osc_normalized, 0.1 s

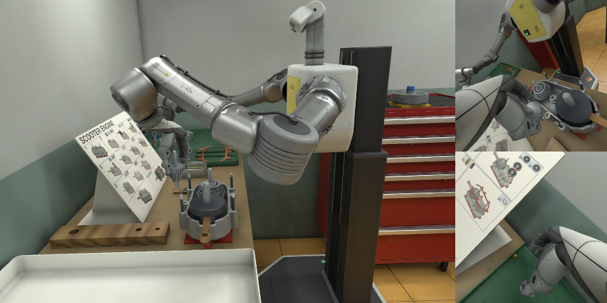R 725 -197 871, 0 0 -100, 96 29 0, 68, tips 12 9 134, 25 93 136, 7 92 135, -11 43 71. L 493 342 966, 1 0 -100, 42 91 0, 39, tips 14 -23 134, 26 -77 135, 6 -78 135, -11 -47 60. Base. Camera 347 1118 1243, 1 -96 -30, -100 0 -4

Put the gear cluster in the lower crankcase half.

[0.000, 0.000, 0.000, 0.000, 0.000, 0.000, -0.30, 0.000, 0.000, 0.000, 0.000, 0.000, 0.000, 0.000, 0.000, 0.000, 0.000, 0.000, 0.000, -0.062, -0.044, 0.004, 0.002, -0.008, -0.112, 0.53, 0.000, 0.000, 0.000, 0.000, 0.000, 0.000, 0.000, 0.000, 0.000, 0.000, 0.000, 0.000, 0.000, 0.000, 0.000]
